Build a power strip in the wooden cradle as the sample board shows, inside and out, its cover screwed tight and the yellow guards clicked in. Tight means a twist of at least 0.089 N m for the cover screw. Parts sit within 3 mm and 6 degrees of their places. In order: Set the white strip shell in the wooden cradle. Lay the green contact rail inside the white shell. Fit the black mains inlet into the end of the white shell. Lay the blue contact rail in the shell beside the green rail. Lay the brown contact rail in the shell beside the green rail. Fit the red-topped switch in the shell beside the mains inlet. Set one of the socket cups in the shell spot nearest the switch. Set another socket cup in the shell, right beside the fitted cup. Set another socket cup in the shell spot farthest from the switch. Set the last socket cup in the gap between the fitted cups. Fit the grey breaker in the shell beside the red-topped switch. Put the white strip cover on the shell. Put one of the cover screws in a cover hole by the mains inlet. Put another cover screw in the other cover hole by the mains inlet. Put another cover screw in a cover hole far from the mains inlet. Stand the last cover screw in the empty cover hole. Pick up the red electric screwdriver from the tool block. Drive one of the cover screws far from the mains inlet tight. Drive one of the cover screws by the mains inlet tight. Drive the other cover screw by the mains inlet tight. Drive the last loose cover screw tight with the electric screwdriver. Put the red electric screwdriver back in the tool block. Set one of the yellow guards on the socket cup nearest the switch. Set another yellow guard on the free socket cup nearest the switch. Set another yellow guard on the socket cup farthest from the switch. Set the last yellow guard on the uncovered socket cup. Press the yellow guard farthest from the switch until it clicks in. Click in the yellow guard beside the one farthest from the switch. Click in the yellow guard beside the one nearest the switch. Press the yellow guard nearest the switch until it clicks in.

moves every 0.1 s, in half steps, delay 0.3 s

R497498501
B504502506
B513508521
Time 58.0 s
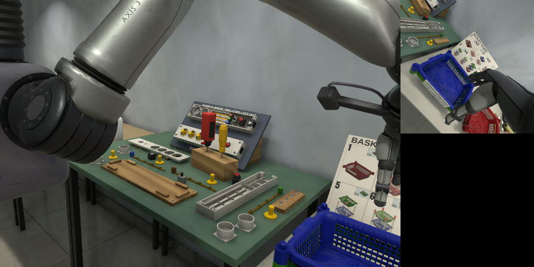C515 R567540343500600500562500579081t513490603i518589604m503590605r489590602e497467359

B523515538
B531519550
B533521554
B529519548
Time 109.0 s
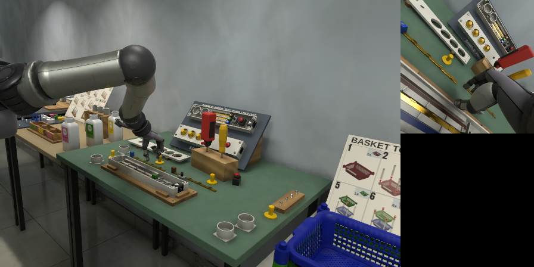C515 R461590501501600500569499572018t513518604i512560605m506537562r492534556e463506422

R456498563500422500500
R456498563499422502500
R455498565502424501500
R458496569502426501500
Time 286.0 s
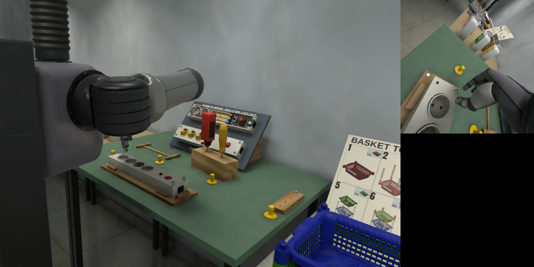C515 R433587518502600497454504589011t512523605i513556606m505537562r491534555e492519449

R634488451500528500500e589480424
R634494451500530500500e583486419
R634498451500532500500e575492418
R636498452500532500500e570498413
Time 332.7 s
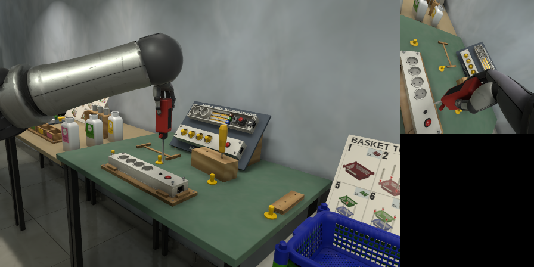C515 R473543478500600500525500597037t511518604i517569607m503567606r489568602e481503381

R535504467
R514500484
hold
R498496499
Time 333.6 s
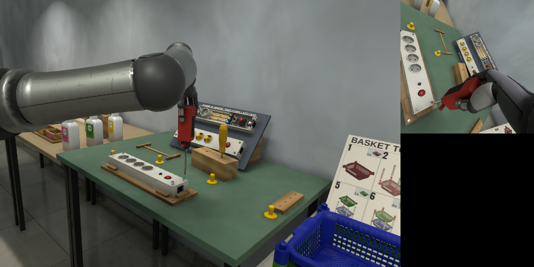C515 R490544462501600500525500597037t511518604i518569607m503567606r489567602e483510366

hold
hold
R496496500
hold
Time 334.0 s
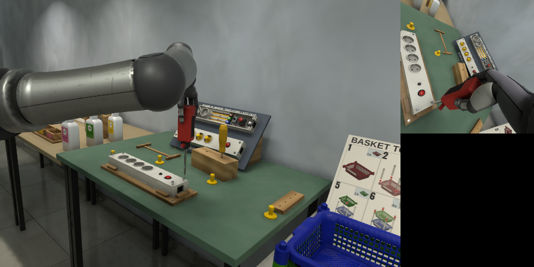C515 R490544462501600500525500597037t513519604i518570607m503567606r489567602e483510366

hold
R497496501502500501500
R497498501504500502500
hold
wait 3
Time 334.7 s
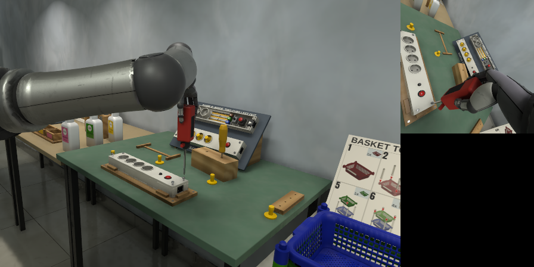C515 R490545463500600500525500597037t513519604i518570607m503567606r489567602e483510366

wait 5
R498498499502500501500
R498504499
R499510497
R498512499
R498514499
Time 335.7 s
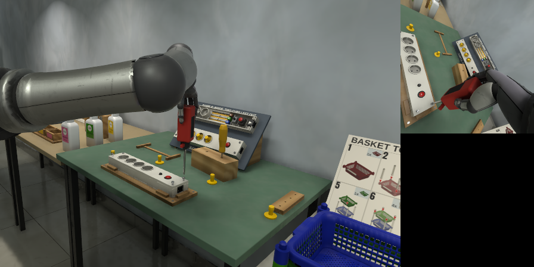C515 R490545463499600501525499597037t513519604i518570607m503567606r489567602e483510365

R498514499500500500500
R498514499
R496516498
hold
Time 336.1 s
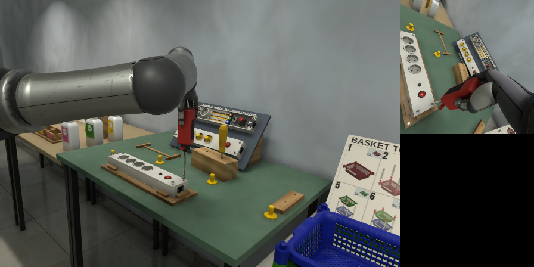C515 R490547463499600502525498597037t513519604i518570607m503567606r489567602e483511365

hold
hold
hold
R499514502
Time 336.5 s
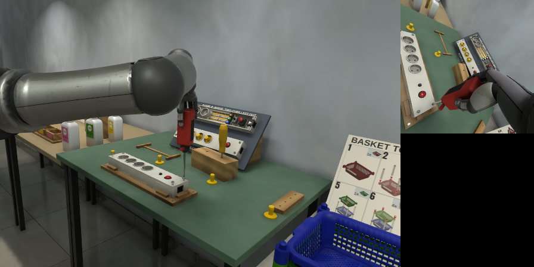C515 R490548462499600503525498597037t513519604i518570607m503567605r489567602e483511364

hold
hold
hold
hold
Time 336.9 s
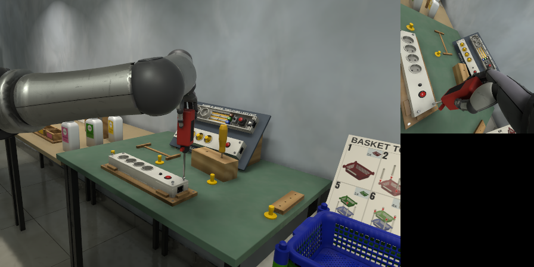C515 R490548463499600503525497597037t513519604i518570607m503567605r489567602e483512364

hold
hold
hold
hold
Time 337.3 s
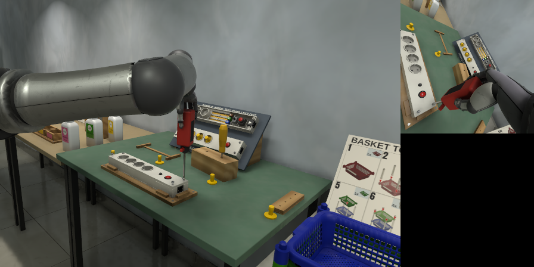C515 R490548463499600503525498597037t513519604i518570607m503567605r489567602e483512365

Rt499523494i500497501m501483496r499498500
R500510500t501536485i500487499m501479493r499496500
R500512500t503543479i500481498m501476492r500494500
Rt504544478i500481497
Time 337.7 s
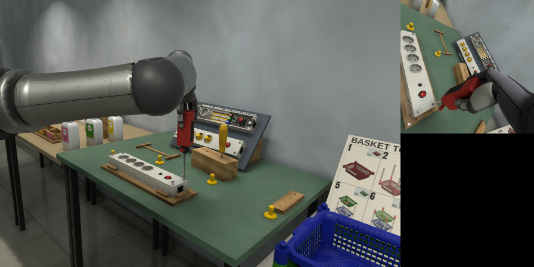C515 R490549463499600503525498597037t513519604i518570607m503567605r489567602e483512365

Rt505544477m500475491
R497514501i499483497r500493499
hold
hold
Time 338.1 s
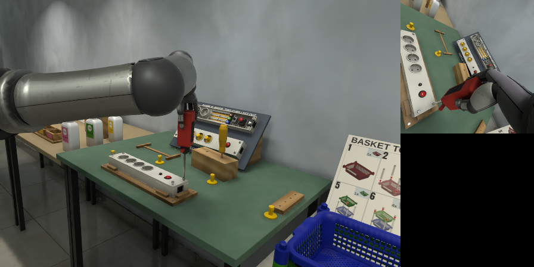C515 R490549463499600503525498597036t512519604i518567607m504567605r489567602e483512365

R500512500
hold
R500514500
hold
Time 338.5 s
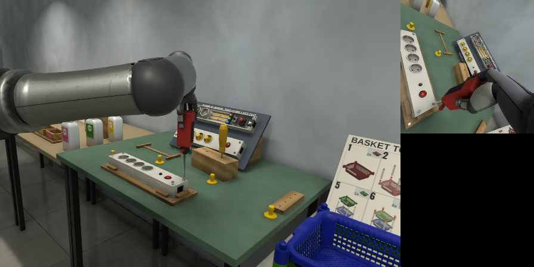C515 R490549463499600503525498597035t512519604i518568607m503567605r489566602e483512365

hold
hold
hold
R499514502
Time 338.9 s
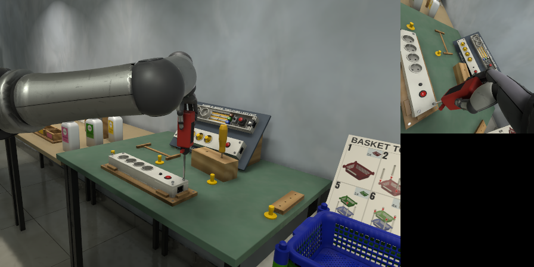C515 R490549462499600503525498597035t512519604i517568607m503567605r489566602e483512364

hold
hold
hold
R500514500
